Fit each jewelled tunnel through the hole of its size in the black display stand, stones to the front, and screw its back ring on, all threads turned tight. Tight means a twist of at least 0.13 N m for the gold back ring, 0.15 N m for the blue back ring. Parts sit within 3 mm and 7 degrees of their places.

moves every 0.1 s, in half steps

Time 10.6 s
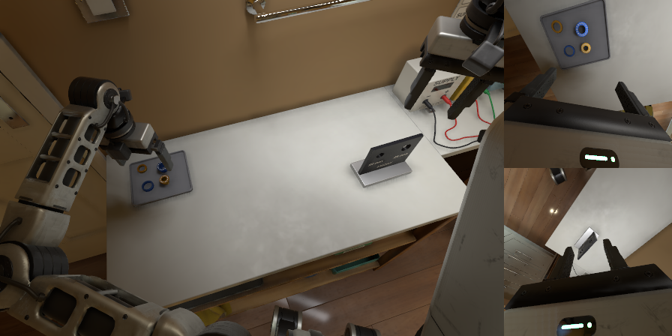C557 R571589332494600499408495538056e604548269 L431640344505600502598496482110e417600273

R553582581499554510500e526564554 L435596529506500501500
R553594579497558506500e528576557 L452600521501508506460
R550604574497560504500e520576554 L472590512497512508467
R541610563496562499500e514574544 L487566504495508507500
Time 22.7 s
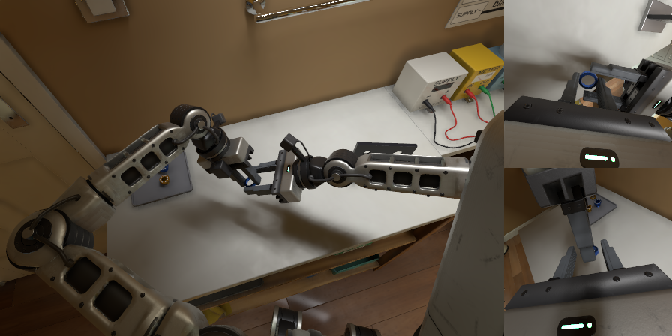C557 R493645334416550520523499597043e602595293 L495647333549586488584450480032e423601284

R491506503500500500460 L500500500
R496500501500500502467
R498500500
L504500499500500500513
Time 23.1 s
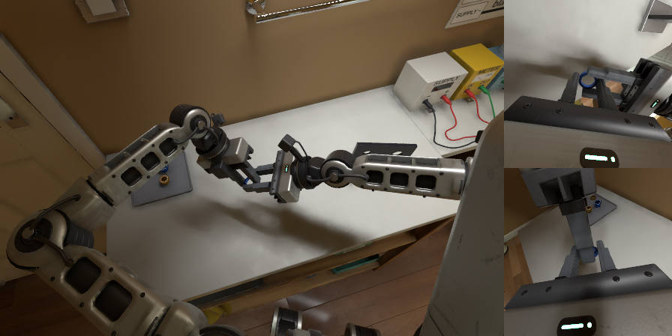C557 R492645334416550520523499597033e601596293 L495647333548587488584450480032e423601284

hold
L502500500
hold
R502498500 L498498500
R512494500498500498500 L494490501
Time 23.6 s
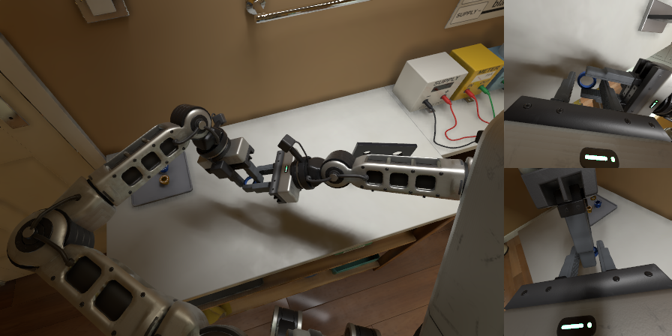C557 R492645334416550520523500597033e601596293 L495647333548587488584450480045e423601284

R527488498499500496500 L485480504
R553480500493502491500 L466476513502502502500
R578474504486506486500 L444478522503504509500
R601470515479514481500 L424494533506508515500
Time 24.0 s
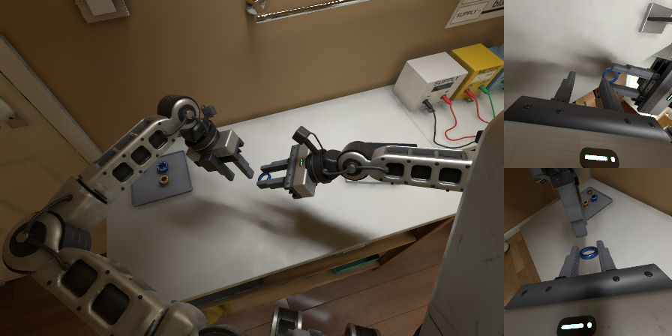C557 R503641334420556519525503597033e608589291 L488642336546588488585453478045e422601283

R618472524471522476500 L409514541509510520500
R625476533468528473500 L403524542509512522500
R626480537467532475500 L403524542509512524500
R625484541467538477500 L404522544509512524500
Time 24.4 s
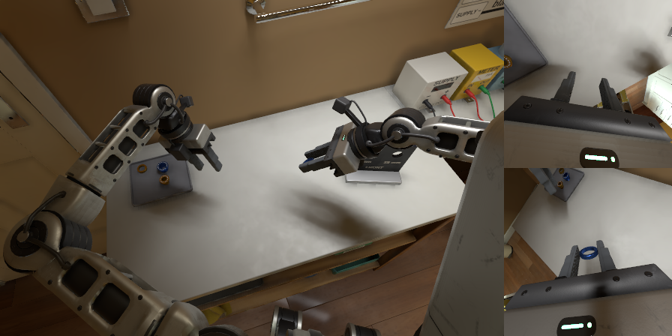C557 R530636341435574519546518587033e618577285 L467646345531595491589468468045e422601284

R625488543467542479500 L404522544509512524500e508494511
R625492545466546481500 L402522544509510524500e510490514
R625494545466548483500 L402522546509510524500
R619498542466550485500 L406524547509512524500
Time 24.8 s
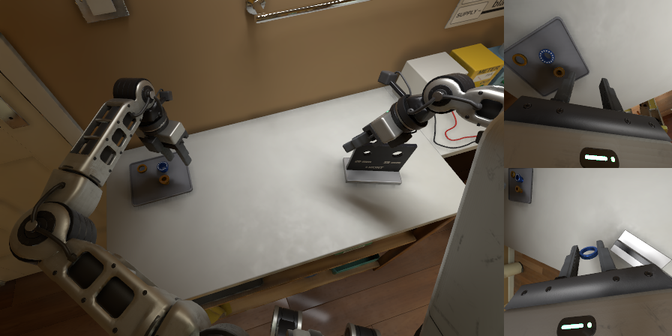C557 R557634350453586517574529560033e621572281 L446650355514599495590485459045e424600287

R610502539466552487500 L411530543509512522500
R600508533465554489500 L428544534508508517500
R591510528467552491500e491532519 L450556523506506513500
R574512521471546492500e491538521 L476550513
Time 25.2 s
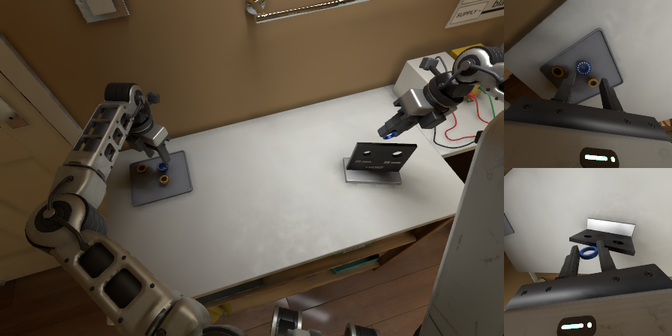C557 R579634357465593510593533518033e619575284 L430659362501600499588499453045e427602290

R556512514475538494500 L493534505
R537508510482526497500 L498516502
R523506506490518499500
L502500500
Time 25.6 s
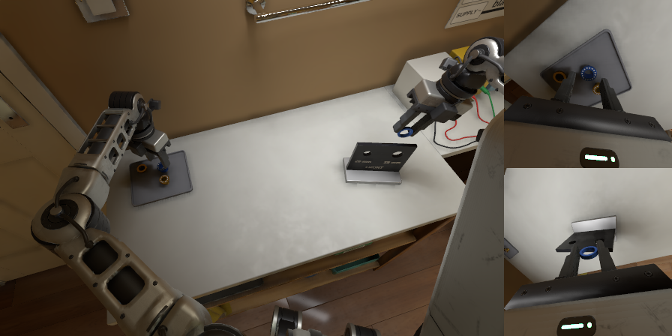C557 R589637360469595503595531492033e617581287 L429664363500600500588500452045e427603291

R502500502
hold
R500500500
R500500500500500500500
hold
